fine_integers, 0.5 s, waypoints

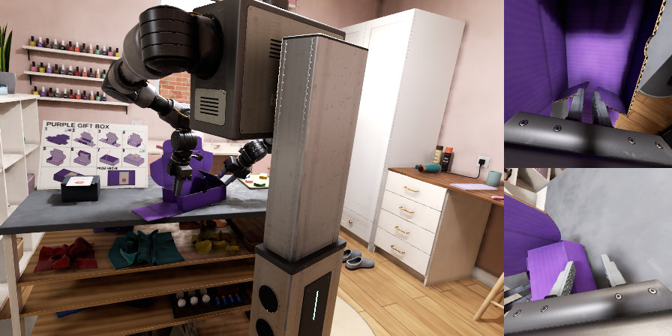R 489 -187 877, 60 30 -74, -6 -91 -42, 48. L 476 39 864, 20 -1 -98, -98 8 -20, 16. Base. Camera -510 581 1238, 71 -67 -23, -67 -74 9
48891,-18716,87689,-25996,2717,-8555,4846,47606,3949,86429,-20280,21988,-2142,1588,0,0,0

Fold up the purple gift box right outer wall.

49196,-16239,85122,-28906,1504,-9223,3756,47717,4181,85740,-20357,22075,-2136,1574,-2,0,7
